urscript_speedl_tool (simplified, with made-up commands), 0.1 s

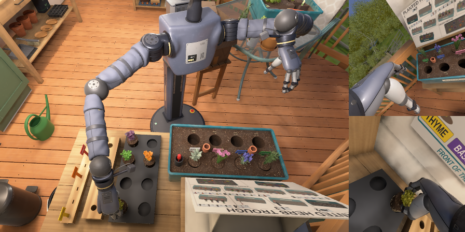R -199 820 118, 0 100 0, 21 0 -98, 19, tips 15 29 123, 24 66 125, 6 61 125, -10 40 62, -21 39 56. L 440 507 547, 0 100 0, -41 0 91, 96, tips 15 12 123, 21 -106 124, 4 -106 125, -13 -107 122, -28 -104 102. Base. Camera 1699, 3 82 57, 100 -4 0

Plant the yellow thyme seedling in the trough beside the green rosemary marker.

right: speedl(in_tool([0.000, 0.000, 0.000, 0.00, 0.00, 0.00]), a=5)
right: rq_move(243)
right: set_thumb([0.000, 0.000, 0.000])
right: set_index([0.000, 0.000, 0.000])
right: set_middle([0.000, 0.000, 0.000])
right: set_ring([0.000, 0.000, 0.000])
right: set_little([-0.006, 0.001, -0.015])
left: speedl(in_tool([0.000, 0.000, 0.000, 0.00, 0.00, 0.00]), a=5)
left: rq_move(0)
left: set_thumb([0.000, 0.000, 0.000])
left: set_index([0.000, 0.000, 0.000])
left: set_middle([0.000, 0.000, 0.000])
left: set_ring([0.000, 0.000, 0.000])
left: set_little([0.000, 0.000, 0.000])
set_base([0.000, 0.000, 0.00])
